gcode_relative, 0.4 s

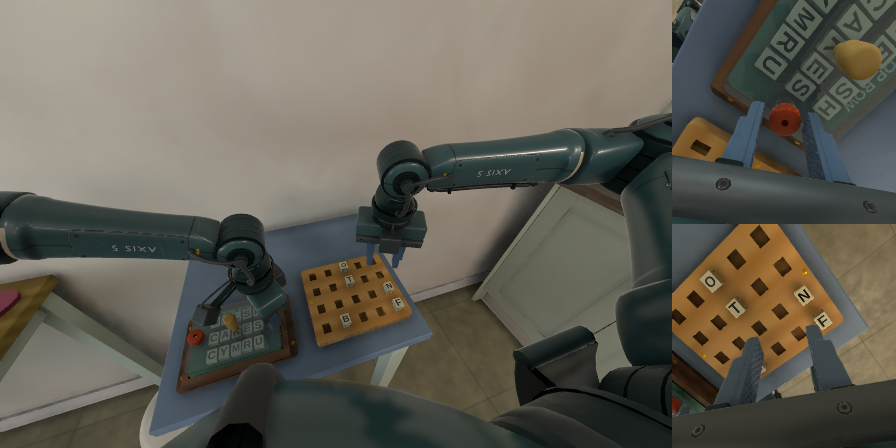R 366 -201 142, 7 -4 -100, -43 -90 1, 40. L 361 40 62, 0 1 -100, 90 43 1, 36. Base. Camera 110 -24 494, 72 -22 -65, -29 -96 0

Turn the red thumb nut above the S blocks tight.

T2 G91 G1 X0.3 Y0.4 Z0.0 A-0.4 B-0.5 C51.3 S35.8
